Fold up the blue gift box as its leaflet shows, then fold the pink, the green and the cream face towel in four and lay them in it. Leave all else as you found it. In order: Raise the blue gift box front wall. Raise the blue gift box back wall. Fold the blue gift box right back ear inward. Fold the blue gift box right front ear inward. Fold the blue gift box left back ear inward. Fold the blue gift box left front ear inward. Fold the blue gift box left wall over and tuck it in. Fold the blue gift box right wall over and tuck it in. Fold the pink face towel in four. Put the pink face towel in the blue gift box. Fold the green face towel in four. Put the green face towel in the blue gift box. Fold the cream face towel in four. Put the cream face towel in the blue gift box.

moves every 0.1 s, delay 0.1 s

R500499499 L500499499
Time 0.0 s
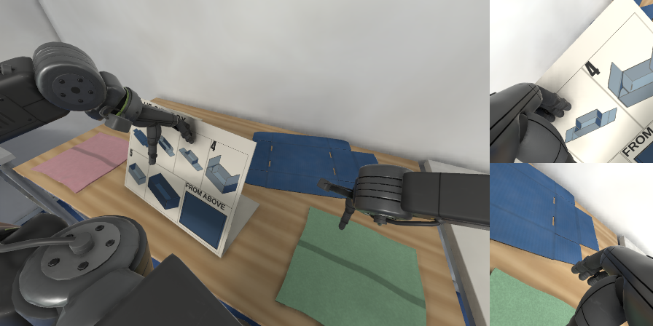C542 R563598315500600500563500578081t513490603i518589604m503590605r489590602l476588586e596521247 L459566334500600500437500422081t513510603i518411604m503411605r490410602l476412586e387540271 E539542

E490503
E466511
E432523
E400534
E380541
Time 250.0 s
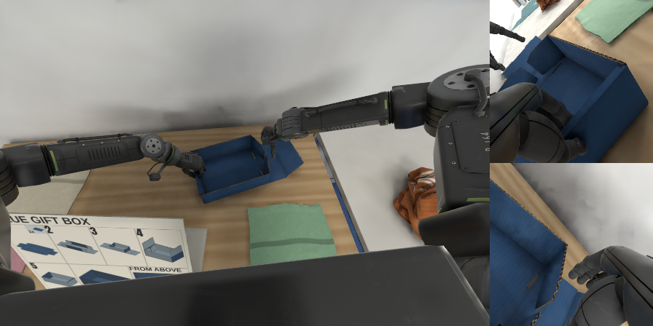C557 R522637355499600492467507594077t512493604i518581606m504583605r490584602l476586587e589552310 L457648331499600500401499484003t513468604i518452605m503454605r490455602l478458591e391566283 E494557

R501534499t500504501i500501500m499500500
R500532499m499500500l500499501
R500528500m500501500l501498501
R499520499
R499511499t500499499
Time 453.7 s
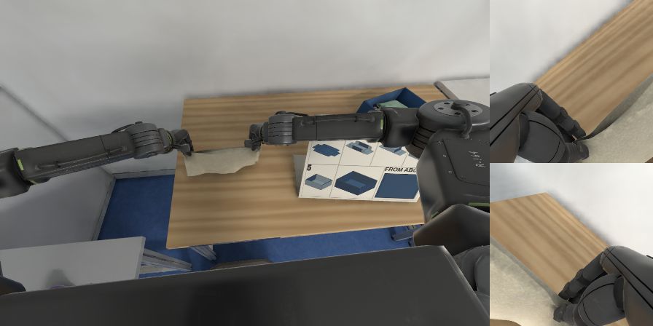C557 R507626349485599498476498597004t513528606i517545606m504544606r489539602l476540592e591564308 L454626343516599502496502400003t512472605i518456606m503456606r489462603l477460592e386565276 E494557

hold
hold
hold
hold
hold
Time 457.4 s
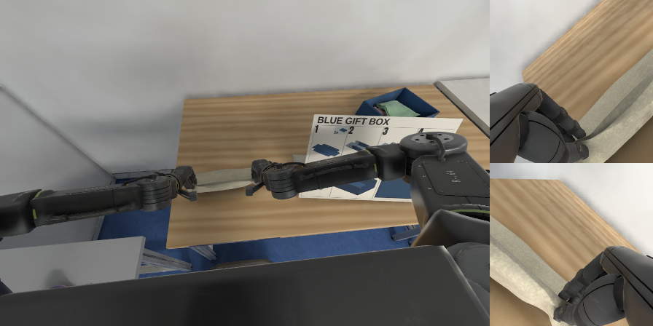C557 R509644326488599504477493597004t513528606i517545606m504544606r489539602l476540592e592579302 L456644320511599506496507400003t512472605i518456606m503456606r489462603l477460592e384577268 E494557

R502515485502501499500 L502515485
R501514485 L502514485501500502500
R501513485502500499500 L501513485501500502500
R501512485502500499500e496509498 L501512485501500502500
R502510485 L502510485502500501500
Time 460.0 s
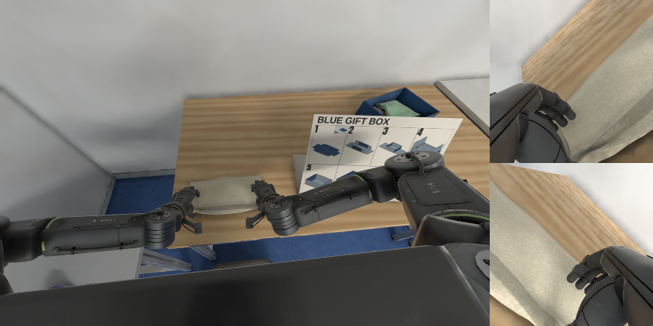C557 R511652311492599509477489597056t513505605i518573605m503574605r490573602l477575592e591588298 L458652306506599511497511401056t513495605i517427606m503427605r489427602l477425592e385584262 E494557

R500483503 L500483503
R500483505e500490506 L500483505
R499487504 L500488504
hold
R500498500 L500497500
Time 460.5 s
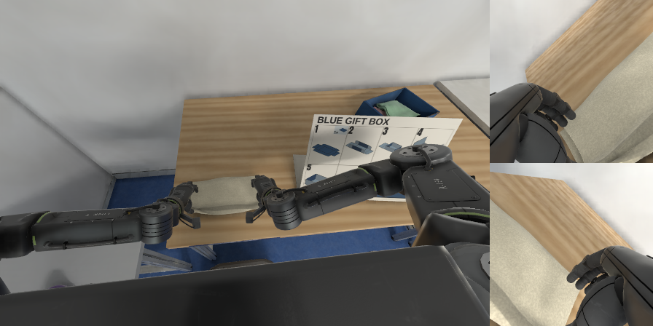C557 R510646313492599509477489597056t513505605i518573605m503574605r490573602l477576592e592585299 L458646307506599511497511401056t513495605i517427606m503427605r489427602l477425592e384581263 E494557

hold
hold
hold
R497498501499496499500 L496493503500503501500
R493496503498492497500 L492486507499505502500
R489494505497488496500 L489479510499508502500
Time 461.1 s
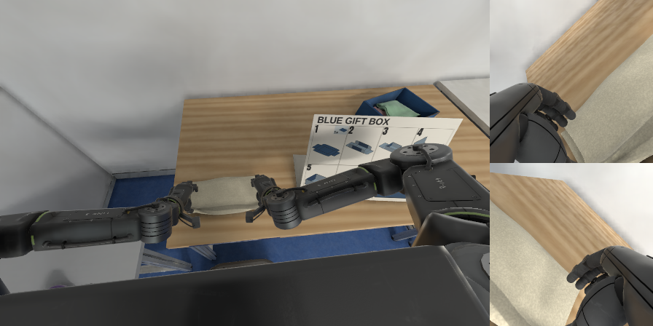C557 R510645313492599509476490596056t513505605i518573605m503574605r490573602l477576592e592584300 L457645308506599511496511401056t513495605i517427606m503427605r489427602l477425592e383581263 E494557

R488493506496486496500 L488477511499509502500
R487493506496485496500 L486475511498510502500
R487493506496484496500 L486474511498510502500
R486494505495484496500e490481514 L486473510498511503500
R486495505495483496500 L486472509498512503500
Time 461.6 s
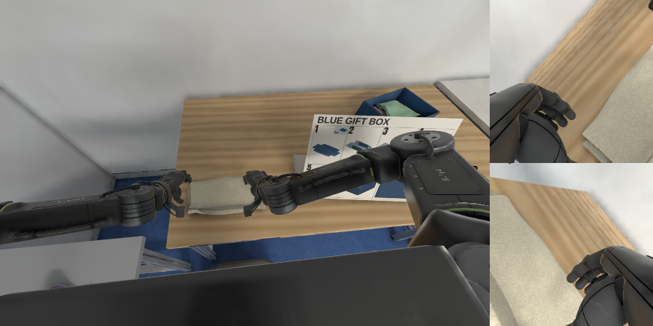C557 R505643315497600502457497590056t513505605i518573605m503574605r490573602l477576592e589579304 L452636312504600508483508402056t513495605i517427606m503427605r489427602l477425592e378571260 E494557

R486495505495483496500 L486471506498512502500
R486495504495482495500 L486471504498512502500
R486496503495482495500 L487471501499513501500
R486497503495482495500 L487472500499513501500
R486498503496481496500 L487472500499513501500
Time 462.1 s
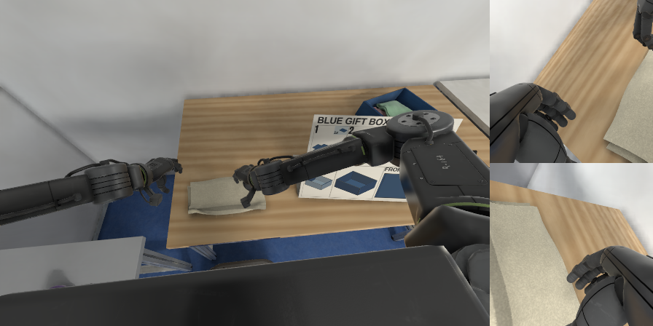C557 R499642317505600495435507576056t513505605i518573605m503574605r490573602l477576592e584571310 L446624315501600504465505406056t513495605i518427606m503427605r489427602l477425592e374561254 E494557

R486498502497481498500e483483511 L488473499498513501500
R487499500498480500500 L489473499498513501500
R488500499499480501500 L489472498498514501500
R489500498500480502500 L490471498499514501500
R489501497501480503500 L492471497499514501500
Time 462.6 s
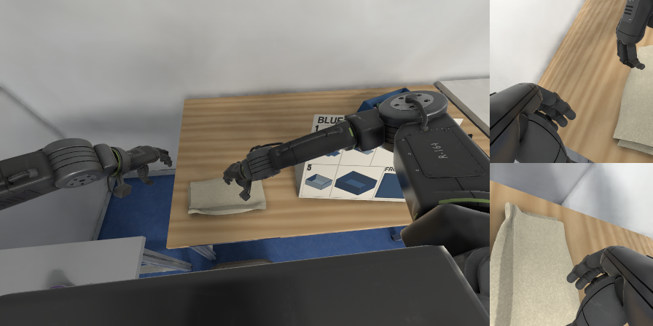C557 R493641318510599493416512553056t513505605i518573605m503574605r490573602l477576592e578564314 L440612315501600502447502415056t513495605i518427606m503427605r489427602l477425592e372554246 E494557

R489502497501481503500 L493470497499513500500
R489502496501481503500 L495469496498513500500
R490503496501481503500 L496467496499512500500
R490504496501481503500e484488506 L496466495499512501500
R491505496501482503500e482487506 L497466494500512500500
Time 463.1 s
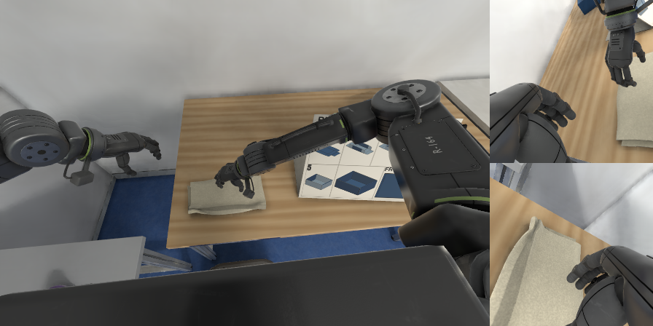C557 R488642317508600497404509527056t513505605i518573605m503574605r490573602l477576592e573561316 L437599314500600500431500427056t513495605i518427606m503427605r489427602l477425592e371551242 E494557

R492505496501483503500e480486506 L498467494500511500500
R493506496501484503500 L498468494500510500500
R494508497501485503500e480492504 L498469494500509500500
R494514497500486504500e483499503 L499471494500508500500
R496518497500488505500e485505502 L500474494500507500500
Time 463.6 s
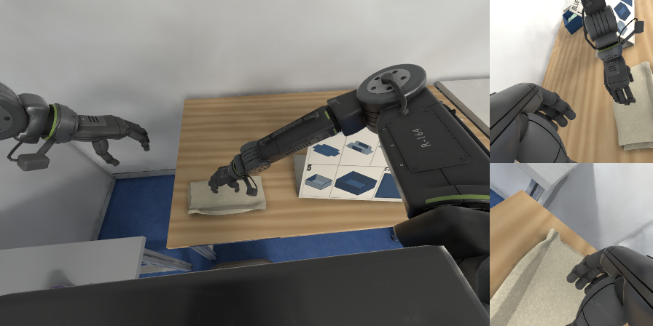C557 R485645316505600500400505504056t513505605i518573605m503574605r490573602l477576592e565556319 L435587312500600501422500438056t513495605i518427606m503427605r489427602l477425592e371548240 E494557

R498515498500492504500e490507501 L501483496
Re493502501
R500502499 L501497499499501500500e501497502
hold
hold
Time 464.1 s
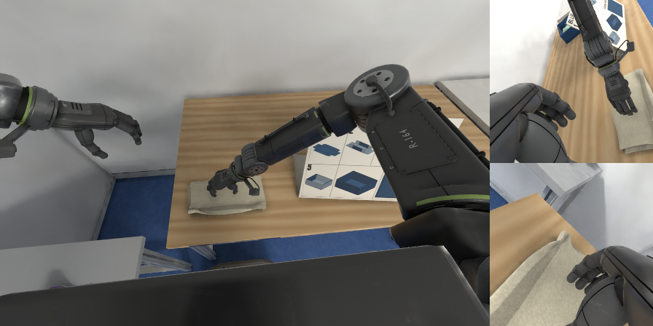C557 R483650315500600500400500490056t513505605i518573605m503574605r490573602l477576592e561557319 L435578310500600500417500444056t513495605i518427606m503427605r489427602l477425592e371547240 E494557

hold
hold
R502505499e502507499
R503510500e501510499
R503514500e502515498
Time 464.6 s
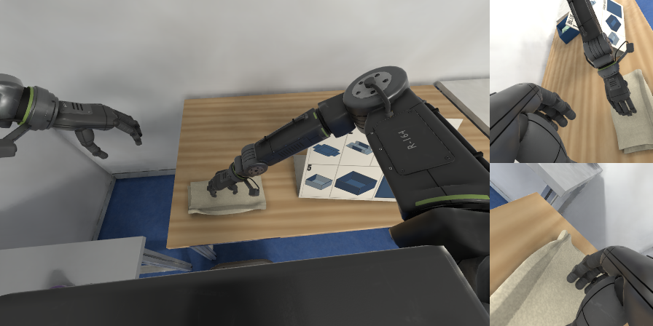C557 R483651315500600500400500490056t513505605i518573605m503574605r490573602l477576592e561558319 L435579311500600500417500445056t513495605i518427606m503427605r489427602l477425592e371547241 E494557

R503514500e501515498
R502512499e503516497
R501510499e503514497
R501507499e504513497
R501505499e504511497
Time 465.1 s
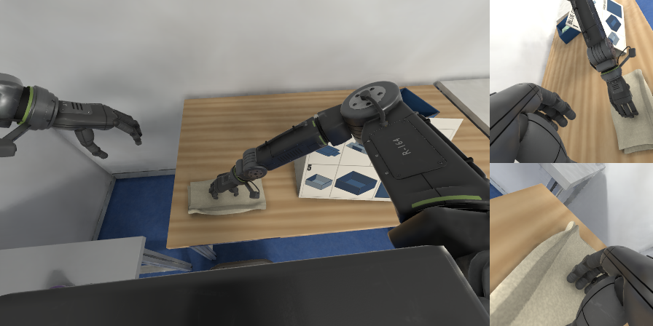C557 R483657316500600500400500490056t513505605i518573605m503574605r490573602l477576592e562564318 L435579311500600500417500444056t513495605i518427606m503427605r489427602l477425592e371547241 E494557

hold
hold
Rm500499501
R501501499t500501500
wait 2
Rt500505500i500494500m500495500r500495500l500495500
hold
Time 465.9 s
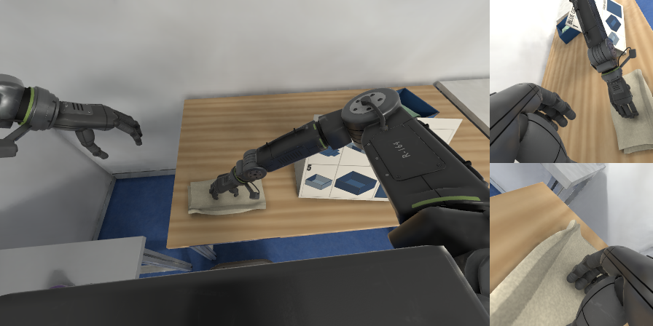C557 R483658316500600500400500490055t513505604i518573605m503573605r490573602l477576592e564567317 L435579311500600500417500444056t513495605i518427606m503427605r489427602l477425592e371547241 E494557

Rt500505500m500495500r500495500
Rt500505500i500495500m500495500r500495500l500496500
Rt500505500i500495500m500495500r500495500l500495500
Rt500505500i500495500m500495500r500495500l500495500
Rt500505500i500495500m500495500r500495500l500496500
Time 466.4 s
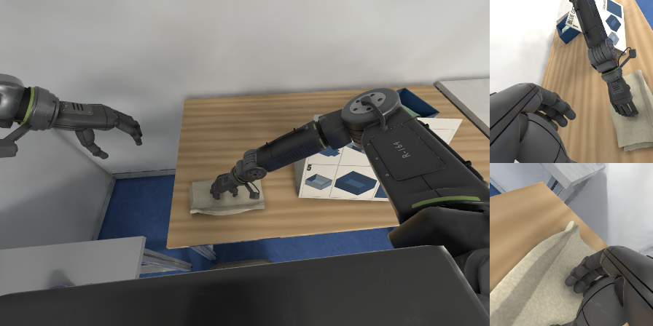C557 R483658316500600500400500490044t513510604i518566605m503567605r490566602l477568592e564567317 L435579311500600500417500444056t513495605i518427606m503427605r489427602l477425592e371547241 E494557

Rt500505500i500495500m500495500r500495500l500495500
Ri500495500m500495500r500495500l500495500
Rt500505500i500495500m500495500r500495500l500495500
Rt500505500i500495500m500495500r500495500l500495500
Rt500505500i500495500m500495500r500495500l500495500
